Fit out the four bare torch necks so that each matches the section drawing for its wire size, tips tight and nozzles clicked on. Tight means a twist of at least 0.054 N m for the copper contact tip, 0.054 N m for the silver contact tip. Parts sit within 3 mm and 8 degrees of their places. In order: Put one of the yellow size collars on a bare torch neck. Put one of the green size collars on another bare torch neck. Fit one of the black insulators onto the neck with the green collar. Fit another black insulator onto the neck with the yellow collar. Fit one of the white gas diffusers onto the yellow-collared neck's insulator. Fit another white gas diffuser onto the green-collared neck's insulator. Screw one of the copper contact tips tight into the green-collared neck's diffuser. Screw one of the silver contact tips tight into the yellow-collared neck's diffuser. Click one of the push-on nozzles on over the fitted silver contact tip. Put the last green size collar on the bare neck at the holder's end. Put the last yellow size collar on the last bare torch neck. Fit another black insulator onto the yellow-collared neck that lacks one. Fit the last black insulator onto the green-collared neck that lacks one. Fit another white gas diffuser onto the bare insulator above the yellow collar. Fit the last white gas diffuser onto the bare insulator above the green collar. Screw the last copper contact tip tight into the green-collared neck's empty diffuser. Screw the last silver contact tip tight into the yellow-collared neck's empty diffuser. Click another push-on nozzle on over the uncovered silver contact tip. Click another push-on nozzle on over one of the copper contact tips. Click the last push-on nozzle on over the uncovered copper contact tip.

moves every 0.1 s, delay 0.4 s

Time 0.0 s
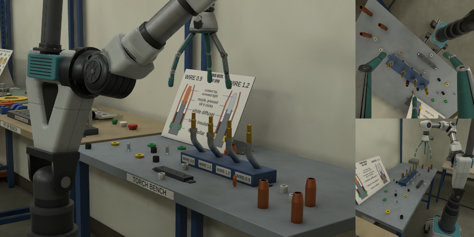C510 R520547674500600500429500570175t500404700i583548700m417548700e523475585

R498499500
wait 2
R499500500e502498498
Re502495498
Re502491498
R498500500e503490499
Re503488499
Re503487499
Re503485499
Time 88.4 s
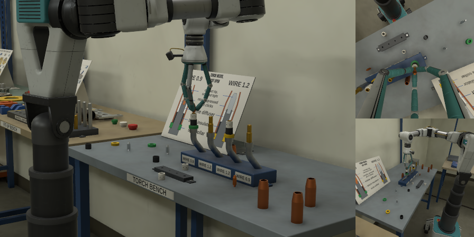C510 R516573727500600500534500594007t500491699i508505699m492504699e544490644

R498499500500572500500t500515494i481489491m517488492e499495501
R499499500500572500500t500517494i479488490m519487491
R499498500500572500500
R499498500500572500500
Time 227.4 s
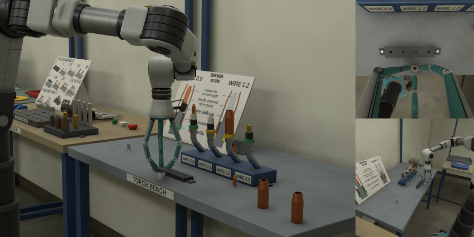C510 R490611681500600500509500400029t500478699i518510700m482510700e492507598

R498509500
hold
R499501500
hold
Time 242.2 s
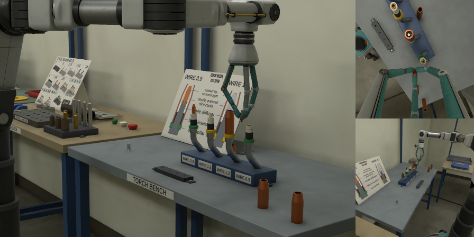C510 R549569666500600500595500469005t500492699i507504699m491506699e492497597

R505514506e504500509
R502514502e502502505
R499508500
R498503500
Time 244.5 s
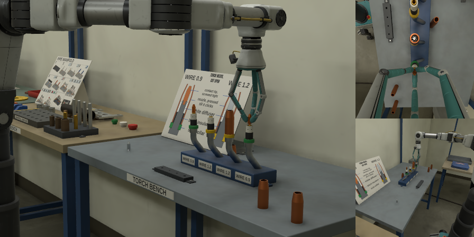C510 R555573672500600500600500501006t500491699i507504699m491505699e495497605

R498500500500573500500
R498499499500573500500
R498500499500573500500
R498500499500573500500
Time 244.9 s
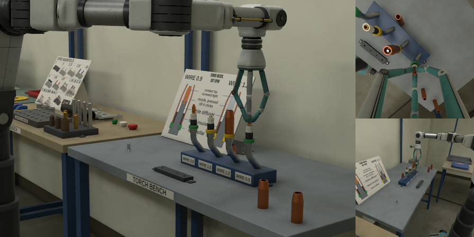C510 R555573672500600500567500426005t500491699i507504699m491505698e495498605

R498500500500572500500
R498500500500572500500
R497500500500572500500
R497500500500572500500
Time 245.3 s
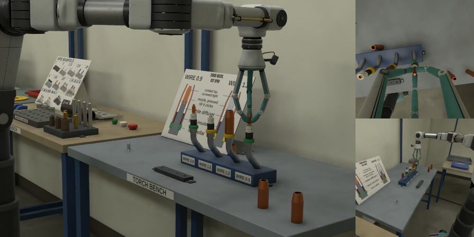C510 R555574672500600500484500401005t500491699i508504699m492505698e495497605

R497500500500572500500e501498501
R497500500500573500500
R497500501500573500500
R498500501500573500500
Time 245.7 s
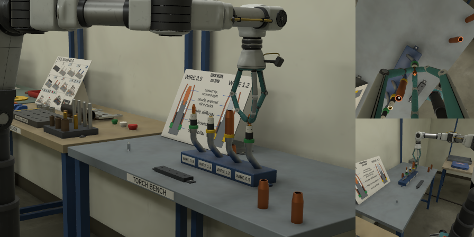C510 R555574672500600500413500450005t500491699i508504699m492505698e495498605

R498499501500572500500
R498498501500572500500
R498498501500572500500
R498497501500572500500
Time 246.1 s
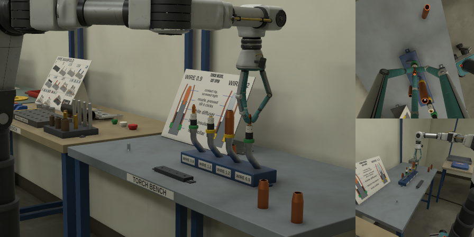C510 R555574672500600500407500536005t500491699i508504699m492505698e495497604

R498497501500572500500e501498502
R498496501501568500500
R498496501501548500500
hold
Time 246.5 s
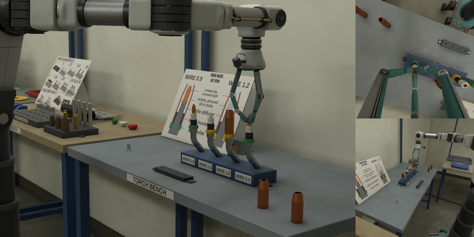C510 R555574672500600500469500595005t500491699i508504699m491505698e495498604

hold
Ri478490490m519488490
hold
R498498500
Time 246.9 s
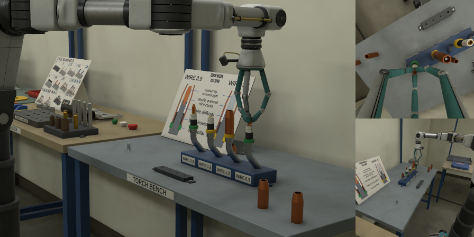C510 R554573672500600500540500592006t500491699i507504699m491505699e495497604

hold
hold
hold
R498498500
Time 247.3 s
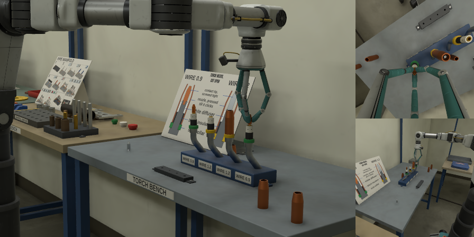C510 R554573672500600500543500591006t500491699i507504699m491505698e495497604

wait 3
Rt500514495i480490491m518488492
R498497501t500507497i490495496m509494496
R498496501t500499500i500500501m500501500
Ri501501500m499501500
R498497501500495500500t500499500i501501500m499501500
R498498500500475500500t500499500i502501499m499501500
R498499500500453500500t500497500i503502500m498501500
R498499500500437500500
R499499500500430499500
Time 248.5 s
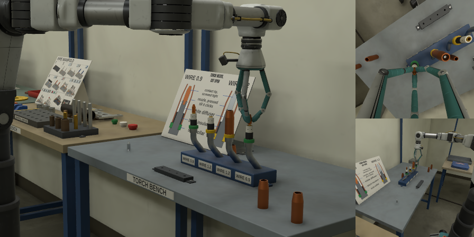C510 R554573672500600500542500591009t500489699i509505700m490506699e495497604

R499498500500428499500t500499500i502501500
R498499500500428499500t500499500i502501500
R498499500499428500500e501500503
R498499500499428500500
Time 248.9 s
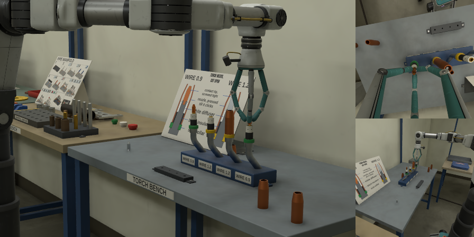C510 R554573672500600500497500600015t500486700i511507700m488507699e495498605

R499498500500428500500m499501501
R498499499500428500500
R498499499500428499500
R498499500500428499500e501499501
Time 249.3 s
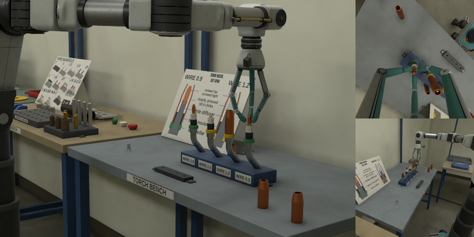C510 R554573672500600500421500561017t500485700i513508700m487507699e495498605

R499499500500428500500
R499498500500428500500
R498499500500428500500
R498499500501428500500
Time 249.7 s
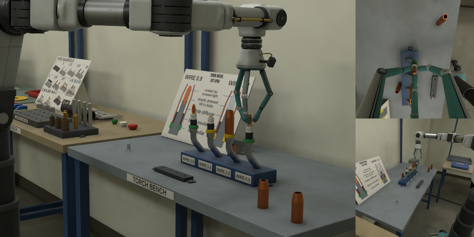C510 R554573672500600500403500477018t500485700i513508700m486508700e495498605

R498499500500428500500
R498499500500428500500e500498500
R498498500500428500500
R498498500500428500500
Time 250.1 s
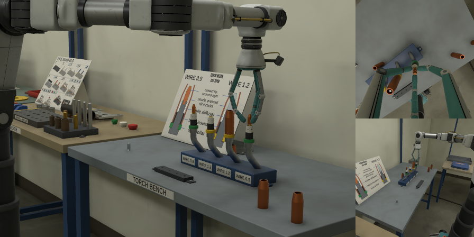C510 R555573672500600500456500410018t500485700i513508700m486508700e495498605

R498498500500428500500
R499498500500428500500t500503500i497498500m503498500
R499498500500428500500t500505500i495497500m505497500
R498498500500432500500t500505500m505497500
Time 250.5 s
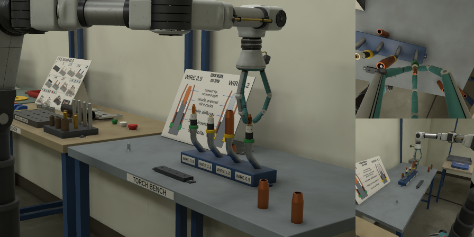C510 R555574672500600500542500409018t500485700i513508700m486508700e495498605

R498499500500452500500t500505500i495497500m505497500
Rt500505500i499499500m501499500
R498499500500492500500t500504499i495497498m506497498
Rt500509496i487492494m515493494
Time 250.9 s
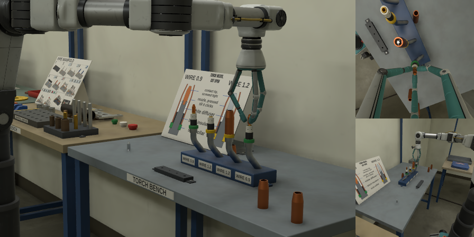C510 R555574672500600500597500476013t500487700i511506700m489506700e495498605

Rt500515493i480487490m522489490
R499498500500504500500t500516493i479487490m524488489
R498498500500525500500i480487490m523489489
R498498500500549500500t500515494e501499502
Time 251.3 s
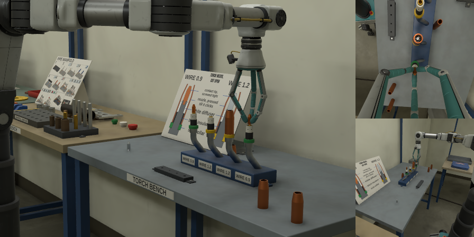C510 R554573672500600500598500518008t500491700i509506700m490505701e495498605

R498498500500565500500
R498498501500570500500
R498498501500572500500
R498498500500572499500i478489490m521487490
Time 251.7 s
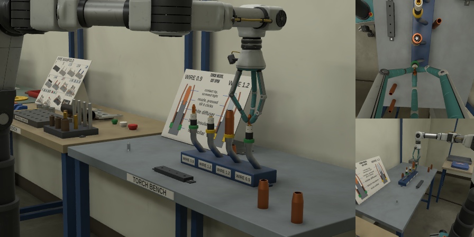C510 R555574672500600500600500509005t500492699i508505699m491505700e495498605

R498498500500572499500e501500501
R498498500500572500500
R498498500500572500500
R498498500500572500500
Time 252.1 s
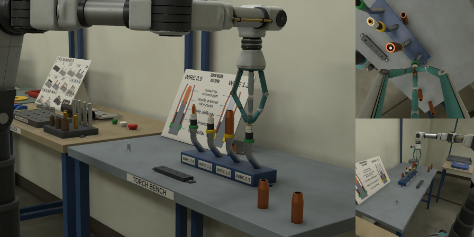C510 R554574672500600500574500433005t500492699i509504699m492506699e495498605

R498498500500572500500e500498500
R498498500500573500500i477490490m520486490
R497498500500573500500
R497498500500572500500
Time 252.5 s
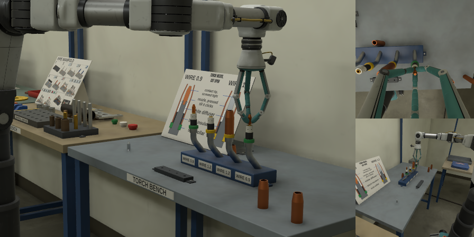C510 R555574672500600500495500400005t500492699i509504699m492506699e495498605

R497498500500572500500
R497498501500572500500
R497498501500572500500
R497498501500572500500
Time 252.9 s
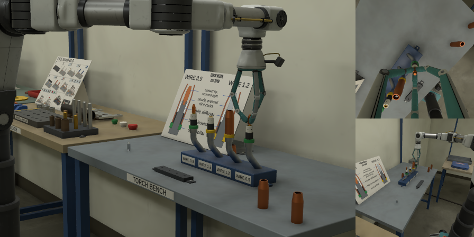C510 R555574672500600500419500441005t500492699i508504699m492505699e495498605

R497498501500572500500e501499502
R498498501500572500500
R498498501500572500500
R498498501500572500500
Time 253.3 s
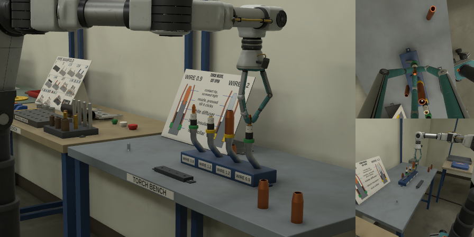C510 R555574672500600500403500526005t500491699i508504699m492505699e495498605

R498498501500572500500i477491490
R498498501500569500500t500512496i483493493m515491493
R498498501500548500500t500504499i494498498m505497498
R498498501500525500500t500499500i501500500m500501500
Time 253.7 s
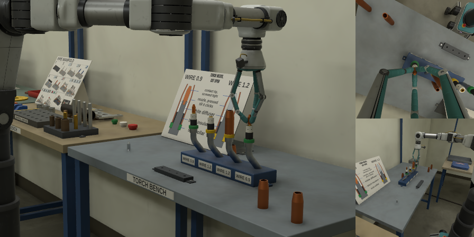C510 R555574672500600500459500591005t500491699i508504699m492504699e495498605

Rt500499500m499501500
Rt500499500i502501500m499501500
Rt500498500i502502500m499501500
Rt500497500i503502500m497502500
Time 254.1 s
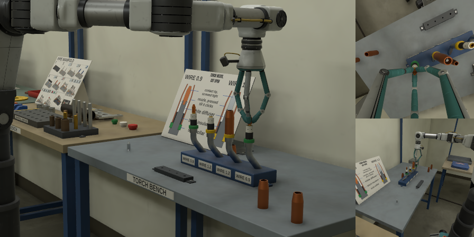C510 R555574672500600500537500593006t500491699i508504699m491505700e495498605

Rt500497499
Ri502501500
Rt500499500i501501500
R499499499i501501500
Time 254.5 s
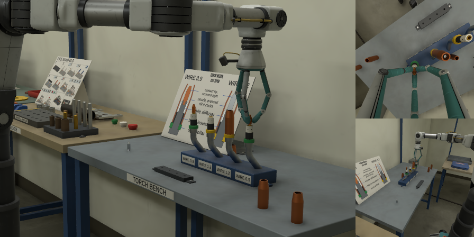C510 R555574672500600500544500590011t500488700i510505700m489506700e495498605

hold
hold
hold
R498498499500477499500e500497499
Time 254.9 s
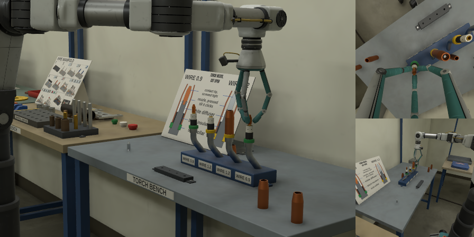C510 R555574672500600500544500590018t500485699i513507700m486507700e495498605

R498498499500454499500
R498498500500438500500
R498498500500434500500
R498499500500433500500
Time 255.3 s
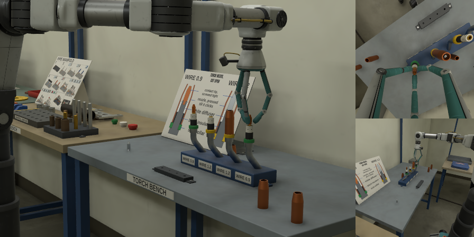C510 R555574672500600500543500590018t500485699i513508700m486507700e495498605

R498499500500433500500
R498498500500433500500
R499498500500433500500
R499499500500433500500e501498502
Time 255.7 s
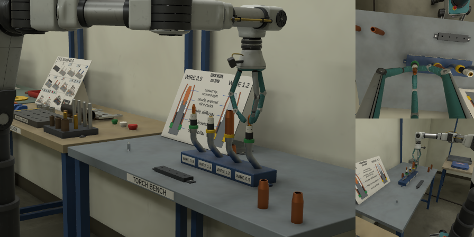C510 R555574672500600500471500596018t500485699i513508700m486508700e495498605

R498499500500433500500
R498498500500432499500
R498498500500432499500
R498498500500433500500
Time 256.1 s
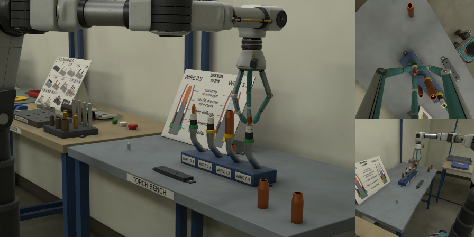C510 R555574672500600500410500543018t500485699i513508700m486508700e495498605

R498498500500433500500
R498498501500433500500
R498498500500433500500
R498499500500433500500e501499502
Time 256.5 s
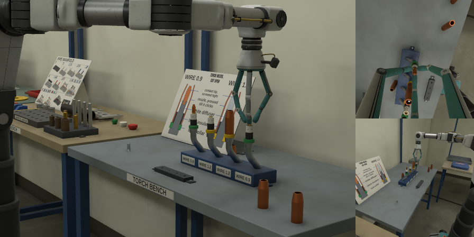C510 R555574672500600500407500462018t500485699i513508700m486508700e495498605

R498499500500433500500
R499498500500432500500
R498498500500432500500
R498499500501433500500
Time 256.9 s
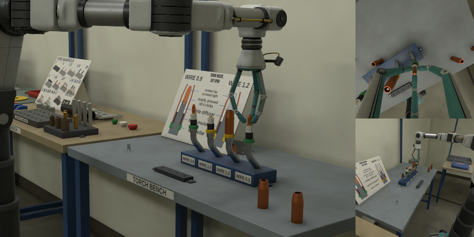C510 R555574672500600500465500406018t500485699i513508700m486508700e495498605

R498499500501433500500
R498498500500433500500
R498498500500433499500t500502501i497499500m503498500e501499501
R498498500500433500500t500504501i495498500m505497500
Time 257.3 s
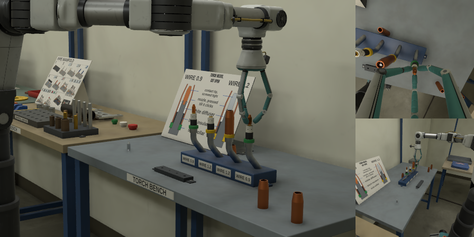C510 R555574672500600500546500411018t500485699i513508700m486508700e495498605

R499498500500436500500t500505500i495497500m505497500
R499498500500456500500t500507500i496497500m506497500
R498499500500478500500t500506499i500499499m502499499
R498499500500493500500t500505498i495496498m506497497
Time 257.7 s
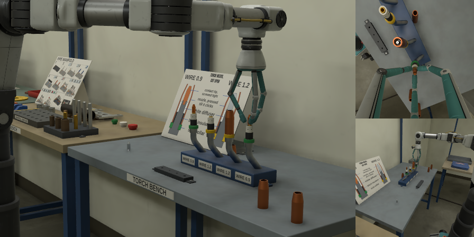C510 R555574672500600500596500473015t500486700i512507700m488507700e495498605

Rt500510495i487492494m514493493
Rt500515493i479487490m522488490
R499498500500504500500t500516493i478488490m522488490
R498498500500525500500i479488491
